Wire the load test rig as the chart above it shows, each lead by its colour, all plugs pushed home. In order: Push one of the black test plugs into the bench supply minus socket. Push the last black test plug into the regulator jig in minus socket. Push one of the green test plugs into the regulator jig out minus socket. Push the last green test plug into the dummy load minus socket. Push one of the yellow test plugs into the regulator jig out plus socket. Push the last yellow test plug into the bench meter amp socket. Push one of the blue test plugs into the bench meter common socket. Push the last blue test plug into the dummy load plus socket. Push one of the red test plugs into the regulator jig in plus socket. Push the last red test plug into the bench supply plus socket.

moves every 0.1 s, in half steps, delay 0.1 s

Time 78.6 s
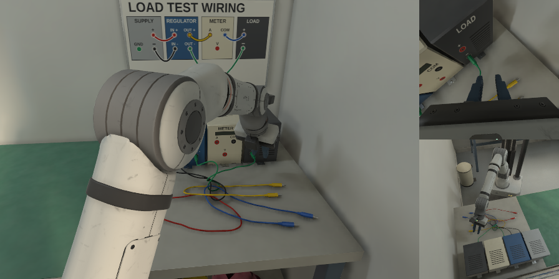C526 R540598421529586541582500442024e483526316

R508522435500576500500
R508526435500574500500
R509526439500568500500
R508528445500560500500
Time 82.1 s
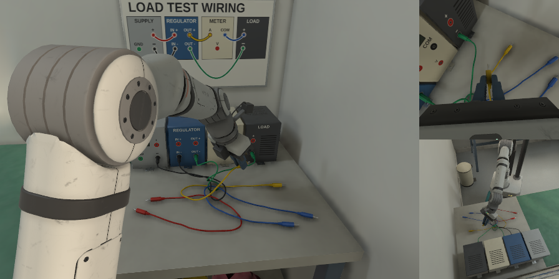C526 R522599409537587534569499427010e472519306

R409484546500422500500
R408488548500424500500
R410496549500430500500
R423502545499440502500
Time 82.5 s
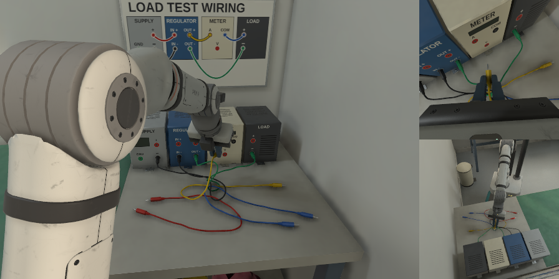C526 R504595419514587548596499473010e470519305

R442512540499454502500
R462518531500468500500
R483514517500484500500
R495506507500494500500
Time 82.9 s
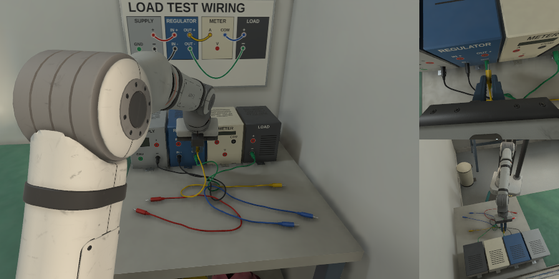C526 R491597427497587550600500507010e471521311

R500500500
hold
hold
R502500505
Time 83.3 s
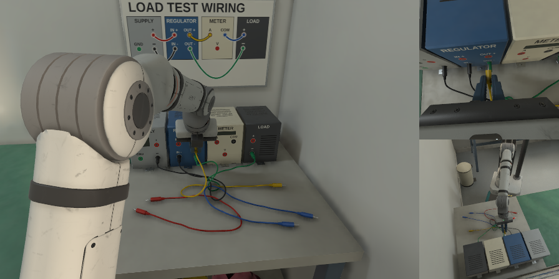C526 R490598428495587550600500509010e471522312

R504500512
R504500519
R500500522
R498500523
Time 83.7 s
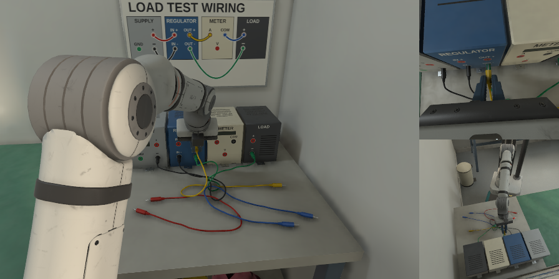C526 R491598430495587549600500509010e471523314

R497500525
R496500526
R497500529
R498500527
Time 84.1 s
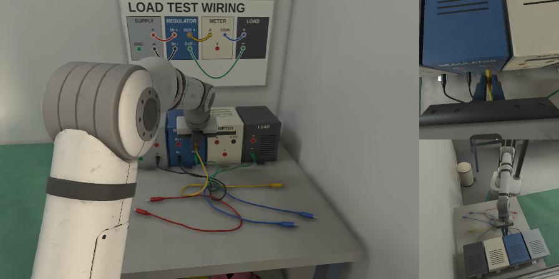C526 R490598434495587549600500510010e472525318

R497500531
R499500525
hold
hold
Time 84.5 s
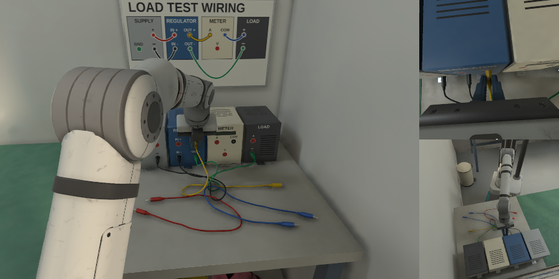C526 R490598435495588547600500510010e472527321

R500500511
R501500498
R501500496
R502500494
